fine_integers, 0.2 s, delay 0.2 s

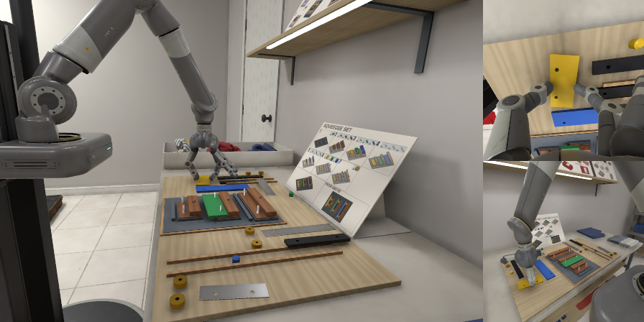R 471 235 40, 0 0 -100, 100 -8 0, 38, tips 0 -31 176, 30 125 157, 0 30 178, -30 122 159. Base. Camera 449 -776 341, 16 96 -23, 99 -16 4
47112,23543,4044,23093,21284,10,3763,0,-3125,17574,3034,12481,15670,0,2968,17797,-3034,12244,15905,0,0,0

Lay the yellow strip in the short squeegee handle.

47108,23542,4057,23092,21280,26,2682,0,-2520,17575,3034,12472,15680,0,2366,17802,-3034,12444,15705,-1,0,3
